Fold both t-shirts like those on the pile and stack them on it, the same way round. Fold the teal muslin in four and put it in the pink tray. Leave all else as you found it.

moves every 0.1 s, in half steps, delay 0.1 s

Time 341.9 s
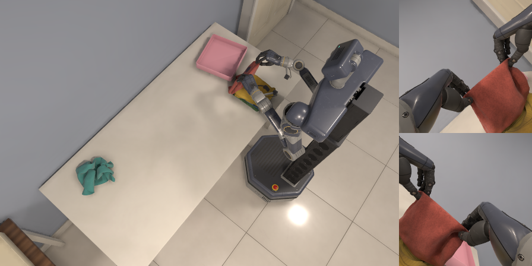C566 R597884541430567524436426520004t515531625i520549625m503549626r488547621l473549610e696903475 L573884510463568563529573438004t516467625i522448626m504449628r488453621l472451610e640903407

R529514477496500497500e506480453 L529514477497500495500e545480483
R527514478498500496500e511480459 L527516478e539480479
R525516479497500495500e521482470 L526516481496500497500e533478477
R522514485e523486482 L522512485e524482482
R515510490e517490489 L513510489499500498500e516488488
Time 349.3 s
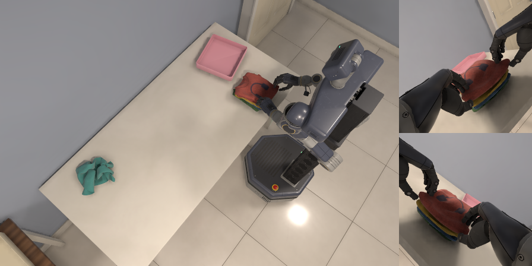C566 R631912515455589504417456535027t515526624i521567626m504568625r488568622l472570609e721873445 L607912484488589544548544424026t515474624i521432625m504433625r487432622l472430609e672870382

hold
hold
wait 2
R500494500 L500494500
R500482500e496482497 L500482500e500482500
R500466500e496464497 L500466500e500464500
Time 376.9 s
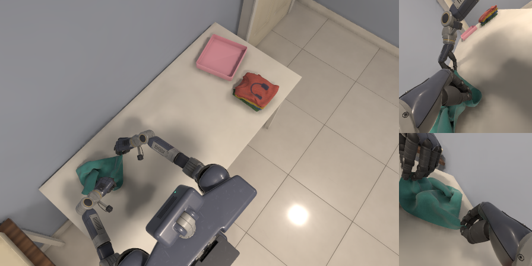C566 R400918407474597498404474494000t516542622i521556625m504553624r488550621l472553609e502872370 L394915359510597522462524411000t516459626i522449626m504449627r488453621l472451609e413874259

R519462493498492510500 L486470485510498497500e498500486
R528446489498488514500 L482454477515494495500e503502479
R532436484498486519500 L481444474519494493500
R534432483496486520500 L481440474521494492500
R534434483496484520500i499494498 L482440476519494493500
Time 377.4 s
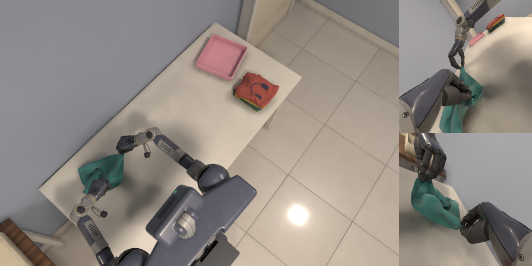C566 R405905405463593494408462485000t516542622i521556625m504553624r488550621l472553609e507875368 L389904355513593535467537413000t516459626i522449626m504449627r488453621l472451609e415875254

R535434481495484518500 L484440477519496493500
R537436480494486516500 L487440477517496494500
R536436478494488516500 L490440478515496495500
R537436475494488516500 L493438477515496495500
R539438475494488514500 L495438476515498495500
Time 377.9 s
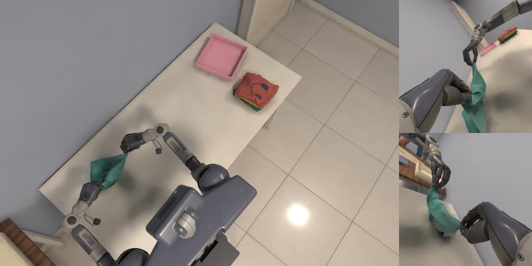C566 R414887399449585485419447476000t516542622i521556625m504553624r488550621l472553609e512877364 L385887349516585550473553419000t516459626i522450626m504449627r488453621l472451609e418877251

R538440473494488514500 L498440479515498495500
R537440471494488514500 L500440478515496495500
R538442473494488514500 L503442479515496495500e504502489
R532456478494490512500 L505454482512498497500
R521470483497494508500 L506468488507500497500
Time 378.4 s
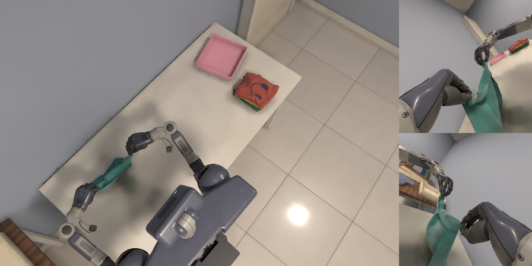C566 R424870391440576475430435471000t516542622i521556625m504553624r488550621l472553609e515879361 L384871344518576562478565427000t516459626i522450626m504449627r488453621l472451609e420878249

R511484490 L504484494504500498500
R505496496498498501500 L501494497
hold
hold
R502498499
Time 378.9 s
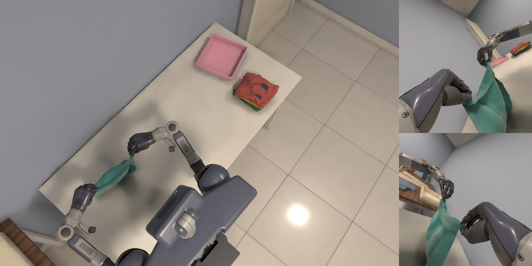C566 R426868389439574473432433470000t516542622i521556625m504553624r488550621l472553609e516879360 L385868343519574564479567428000t516459626i522450626m504449627r488453621l472451609e421878248

hold
hold
hold
R502498499 L502498499
R502490499e504488505 L502490499e500490500
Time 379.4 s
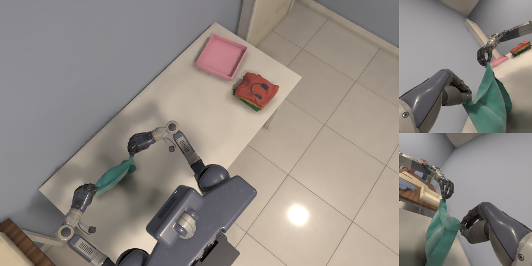C566 R426868389439574473432433470000t516542622i521556625m504553624r488550621l472553609e516879360 L385868343519575564479567428000t516459626i522450626m504449627r488453621l472451609e421878248

R502476499e504474505 L502476499e500474500
R502462499e502462504 L502462499e498462501
R503452496e500458504 L504452498e496458500
R504448498e498458505 L503448496e494458501
R502454499e497460504 L501454497e496460502
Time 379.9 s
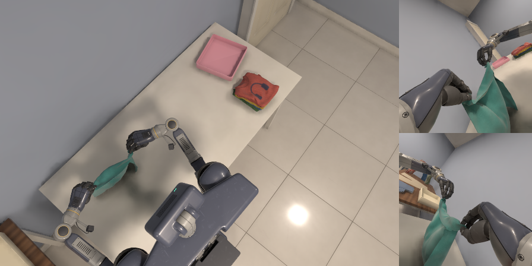C566 R426858389439574473432433470000t516542622i521556625m504553624r488550621l472553609e517872361 L385858343519575564479567428000t516459626i522450626m504449627r488453621l472451609e420871248

R502460499e498460501 L502460499e498460501
R502460499e501460502 L502460499e498458501
R502458499e501458502 L502458499e498458501
R502458499e498458501 L502458499e498458501
R501458497e498458501 L502460499e500458500
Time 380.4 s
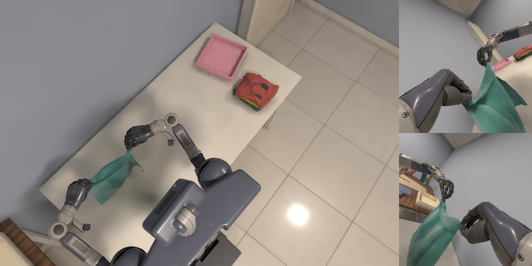C566 R426847390439574473432433470000t516542622i521556625m504553624r488550621l472553609e517861361 L385847343519575564479567428000t516459626i522450626m504449627r488453621l472451609e420859248

R501464497e502460499 L502464499e502460499
R504474498e502464495 L501474497e504464500
Re500480496 Le503480501
hold
L502498499
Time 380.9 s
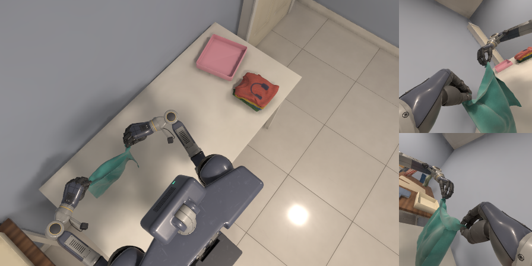C566 R426840389439574473432433470000t516542622i521556625m504553624r488550621l472553609e517851360 L385840343519574564479567428000t516459626i522450626m504449627r488453621l472451609e421850248

hold
hold
hold
hold
L504498498
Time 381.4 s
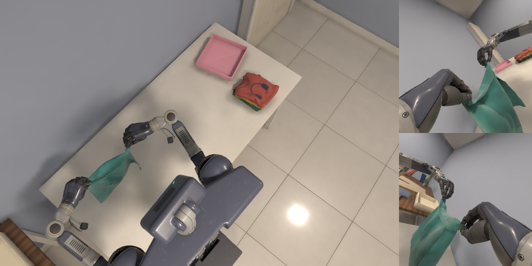C566 R426840390439574473432433470000t516542622i521556625m504553624r488550621l472553609e517852360 L385840343519575564479567428000t516459626i522450626m504449627r488453621l472451609e421850248

hold
hold
hold
hold
hold
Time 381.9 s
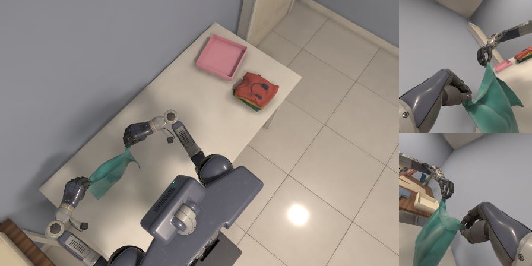C566 R426840390439574473432433470000t516542622i521556625m504553624r488550621l472553609e517852360 L385840343519575564479567428000t516459626i522450626m504449627r488453621l472451609e421850248

hold
hold
hold
hold
hold
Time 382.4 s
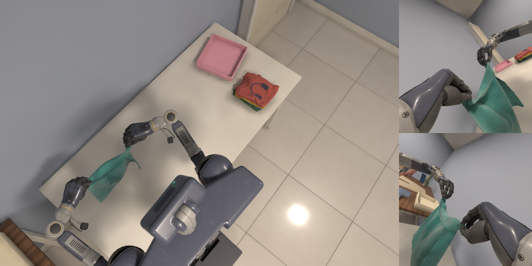C566 R426840390439574473432433470000t516542622i521556625m504553624r488550621l472553609e517852360 L385840343519575564479567428000t516459626i522450626m504449627r488453621l472451609e421850248

hold
hold
hold
hold
hold
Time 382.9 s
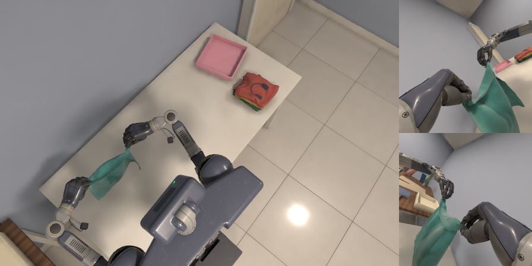C566 R426840390439574473432433470000t516542622i521556625m504553624r488550621l472553609e517852360 L385840343519575564479567428000t516459626i522450626m504449627r488453621l472451609e421850248

hold
hold
hold
hold
hold
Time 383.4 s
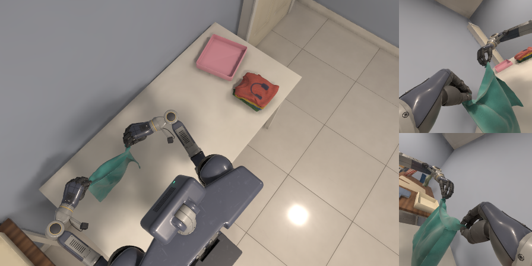C566 R426840390439574473432433470000t516542622i521556625m504553624r488550621l472553609e517852360 L385840343519575564479567428000t516459626i522450626m504449627r488453621l472451609e421850248

hold
R510502493 L507502492
R519504489 L514506482
R530508483 L523508473
R537510480 L529510468
